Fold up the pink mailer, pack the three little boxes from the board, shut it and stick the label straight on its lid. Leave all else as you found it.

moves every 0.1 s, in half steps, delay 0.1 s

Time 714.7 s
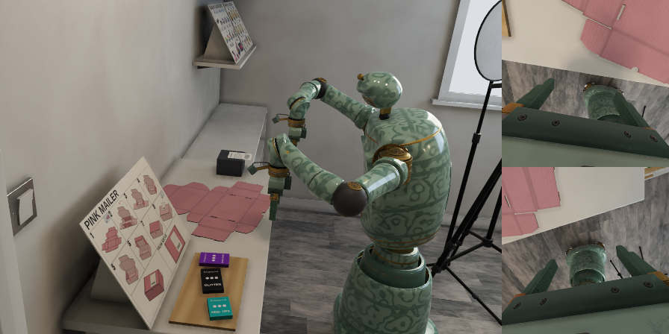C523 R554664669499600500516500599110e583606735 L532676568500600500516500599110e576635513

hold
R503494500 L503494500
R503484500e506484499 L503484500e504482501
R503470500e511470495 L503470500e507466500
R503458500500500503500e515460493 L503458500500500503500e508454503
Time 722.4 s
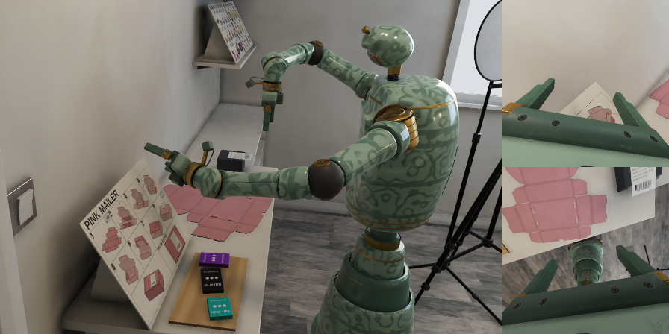C523 R524624636499600500519500598110e568563694 L443621543423484562525582551110e550611485

L545450550455524586500
L554468552457526580500e485516524
L559488551459528577500e486518527
L565506547461530571500e486516527
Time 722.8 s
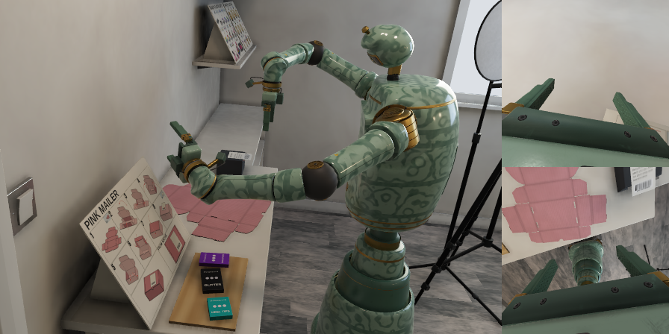C523 R525624636499600500519500598110e568563694 L452614552447470580482595524110e548613489

L567522541463530565500e487514525
L567536534465532558500e487514525
L567546527467534552500e486512527
L562552520471534543500e487512525
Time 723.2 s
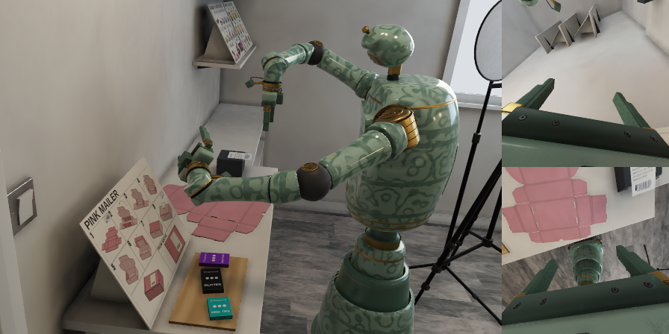C523 R525624636499600500519500598110e568563694 L466619560480477595443582508110e546616494

L558554512475532538500e488510523
L554556504476532532500e492510524
L551552498478530526500e491508523
L546552494480528520500e492508521
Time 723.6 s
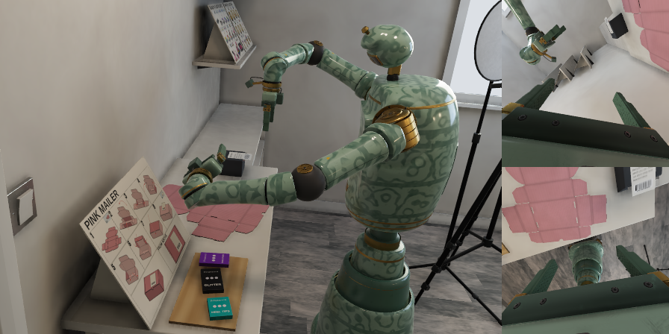C523 R524624636499600500519500598110e568563694 L477631562507494600425565509110e543618498

L543548492483528517500e492508521
L539544491485524514500e490510517
L534538490486522509500e493506517
L531532488488520506500e493506517
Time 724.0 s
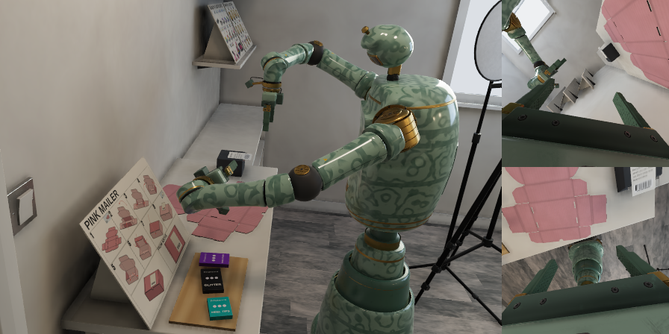C523 R524624636499600500519500598110e568563694 L486642560525507597420557516110e542620502

L527528487490516503500e494506515
L521524491493514502500e496504512
L519520491493512502500e495504511
L518516493494510501500
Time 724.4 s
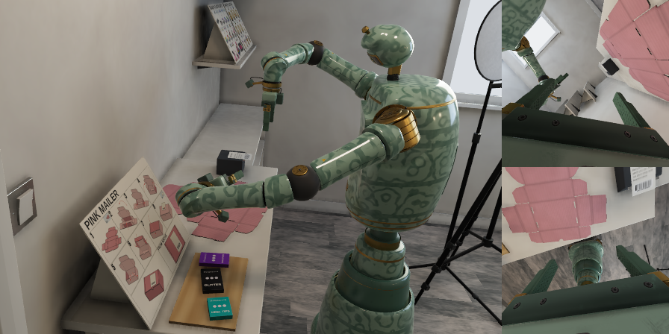C523 R524624636499600500519500598110e568563694 L491648558536514592420557522110e541622505

L514512495496508499500
L511508495497506500500
L507504498
L504502498498502499500
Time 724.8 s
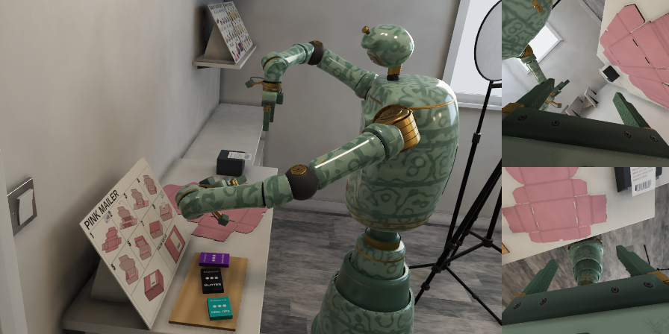C523 R524624636499600500519500598110e568563694 L493650556540517590421557524110e541622506

hold
hold
hold
R501500498
R502500494497502500500
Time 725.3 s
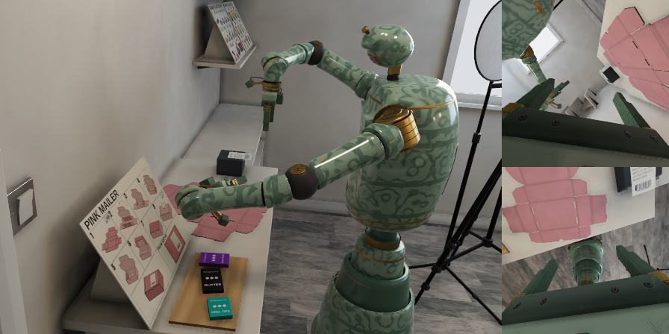C523 R524624636499600500519500598110e568563694 L493651556541517590422558524110e541622507

R504502488494506498500
R507506480490510497500
R510508473485512497500e498510503
R513508465482516494500e499508504
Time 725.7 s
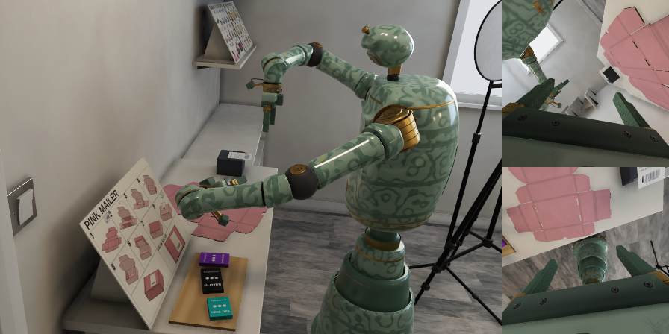C523 R526625632501600493525507596110e567565694 L493651556541517590422558524110e541622507

R513506458477520491500e496516505
R517506450474526488500e494524505
R518506444471530486500e496526509
R520500438466534482500e496530512
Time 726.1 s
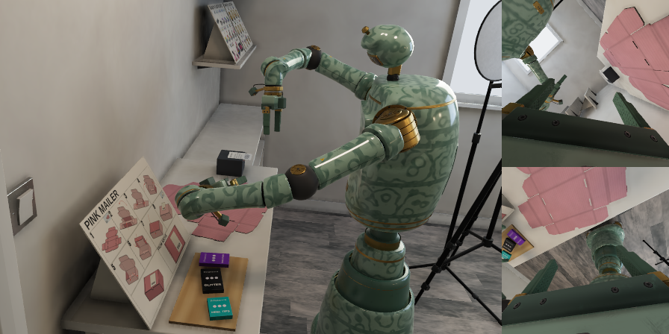C523 R528626623505597477541519589110e566568695 L493651556541517590422558524110e541622507

R524494433462538477500e495536511
R523488430461542472500e496538512
R523480428459546465500e498540513
R521470427457550457500e499542514
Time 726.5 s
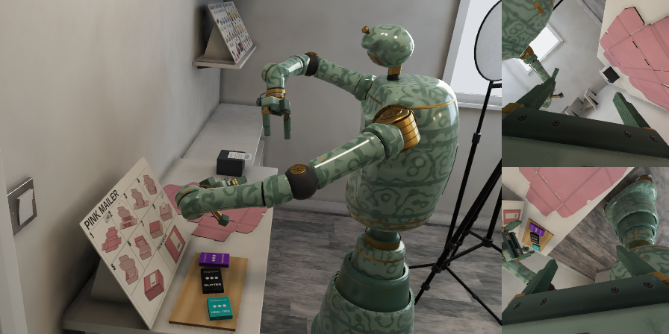C523 R532625608510586449569531566110e565575697 L493651556541517590422558524110e541622507

R517460429455552450500e497548510
R512450432454556441500e501548513
R505440439452558433500e504550515
R498434449452556423500e505552514
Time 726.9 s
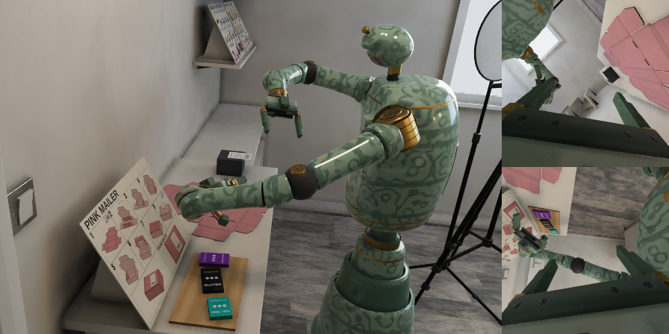C523 R535614592512555417598507519110e565586700 L493651556541517590422558524110e541622507

R487430461451554415500e508556516
R474426471448554408500
R462426485447552400500
R448430497443550394500
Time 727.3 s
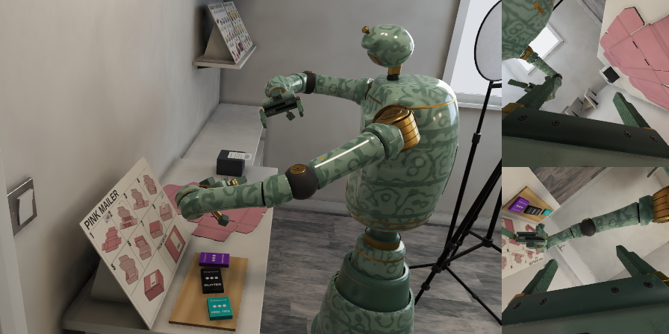C523 R531601586502520402588453492110e566594702 L493651556541517590422558524110e541622507

R429440505439548386500
R413458511435548386500
R405484512439548391500
R403514514445546396500
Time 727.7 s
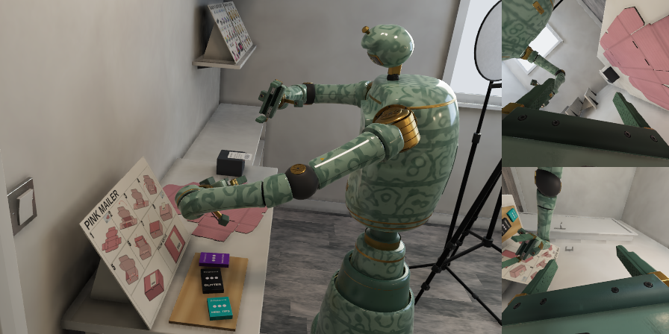C523 R515590587468486406522403507110e567606702 L493651556541517590422558524110e541622507

R411544514450544399500
R419576515457544399500
R438602514464544400500
R462618507474542404500
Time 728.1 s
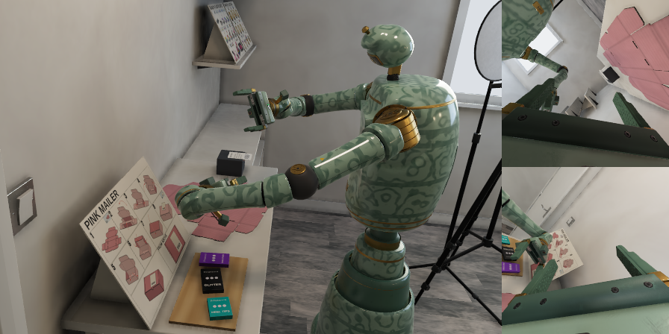C523 R495605591429498430454425548110e566619693 L493651556541517590422558524110e541622507

R488630499486536411500
R511632491496532418500e495538449
R529622487504528424500e496538445
R539602494503528428500e496534448
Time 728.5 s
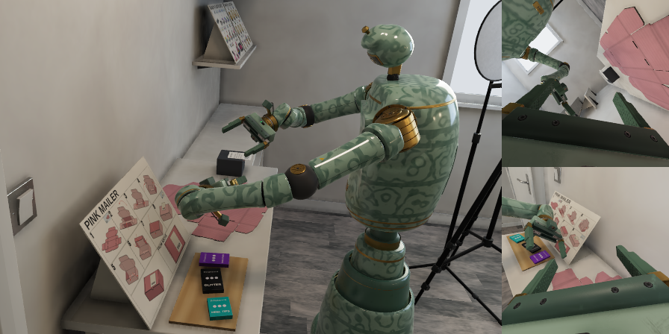C523 R495629590424535445435461565110e565626686 L493651556541517590422558524110e541622507

R536574509497534433500e500530456
R528552526490542439500e504530461
R522534538485546442500e508528466
R516524546483550448500e510526473
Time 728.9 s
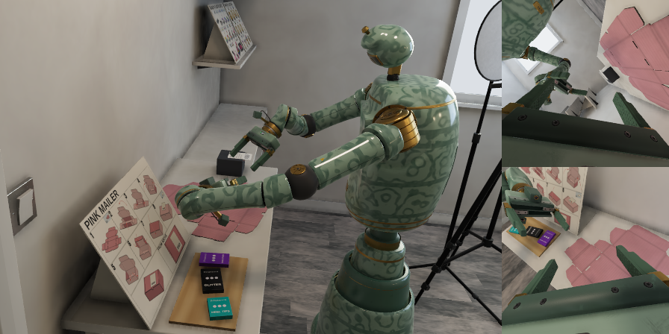C523 R502644593437566460444496583110e566633676 L493651556541517590422558524110e541622507

R515520548485550452500e512524474
R515518548487548456500e512524474
R516516546488544462500e512524477
R515514543492540467500e513522479
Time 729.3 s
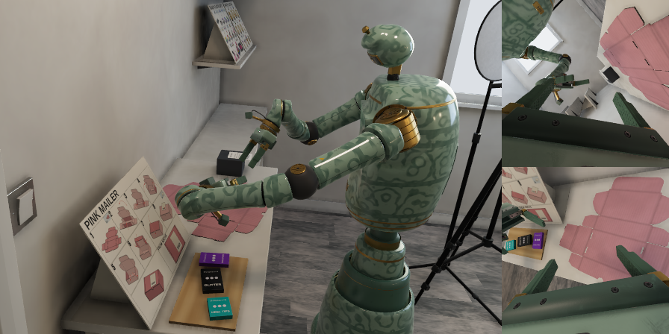C523 R506649602451582471479521595110e568639671 L494651556541517590422558524110e541622507

R515514541494536471500e511518481
R513512537493532475500e510516483
R512512534495528479500e509516487
R510510530496524482500e508512489
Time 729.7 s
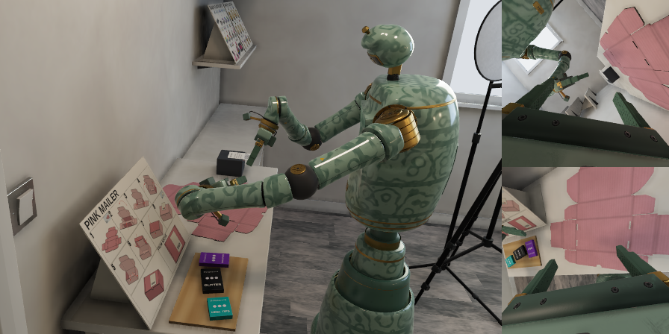C523 R509652610462589477508529595110e571643667 L494651556541517590422558524110e541622507

R507508525496520485500e507510488
R506508519498516489500e505508489
R507506515499514492500e505506494
R505502511499510494500e504502495
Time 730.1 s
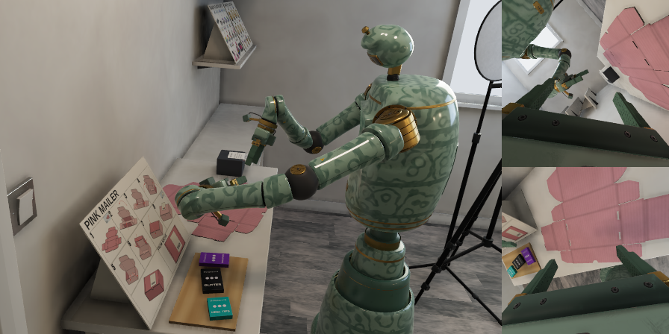C523 R511654616468593480526529592110e573646664 L493651556541517590422558524110e541622507

R502502507501506496500e502502497
R502502504501502498500
hold
hold
R491518489500500500473 L523494499503492502488e539526449
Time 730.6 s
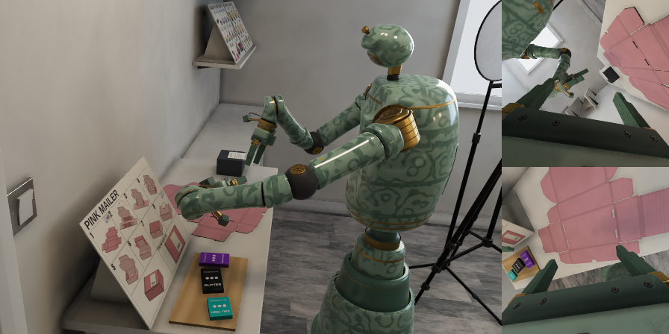C523 R511655617469593480529529591110e573647664 L493651556541517590422558524110e541622507

R480540476 L543486499505486504500e573540410
R476550468500500500460 L554478494505480506485
R473556466500500503472 L561474498506476505500
R469566465500500503469 L567472499508474506489
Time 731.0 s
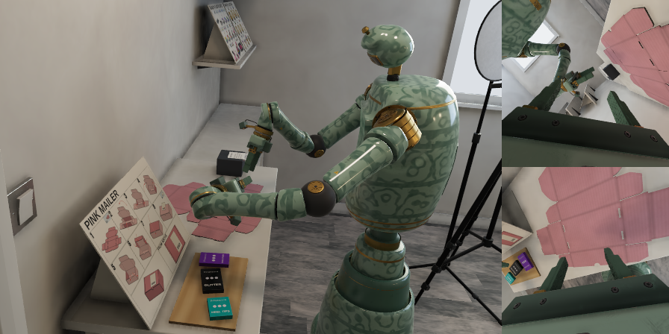C523 R508662613470593480529528591058e574649659 L501648556532516593418555519087e553628492

R467570461 L573470499508474506500
R465568460499498502473 L574470497508474506488
R465570460 L574470497508474506500
R469564465 L567474499508476506500
